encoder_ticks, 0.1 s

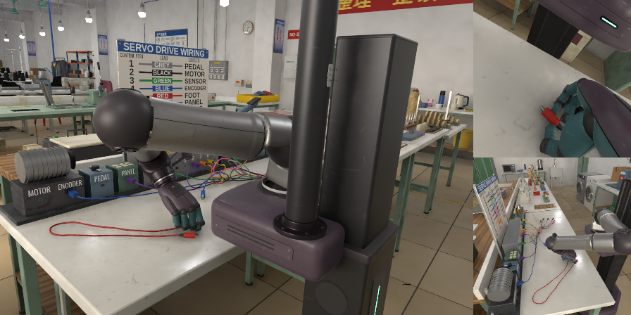R joints -72 80 -71 113 60 95 150, 305 76 -5, -1 -17 -99, -100 5 0, 7, tips 17 31 106, 18 61 108, 6 43 74, -10 40 66, -21 39 59. Torso joints 649. Base. Camera -305 611 403, 63 -74 -25, -75 -66 4
1234,2960,1239,3338,2731,3130,3757,7,17,31,106,18,61,108,6,43,74,-10,40,66,-21,39,59,649,0,0,2048

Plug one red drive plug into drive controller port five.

1235,2961,1240,3338,2732,3130,3757,3,17,33,106,18,59,108,6,43,74,-10,40,65,-21,39,59,649,0,0,2048
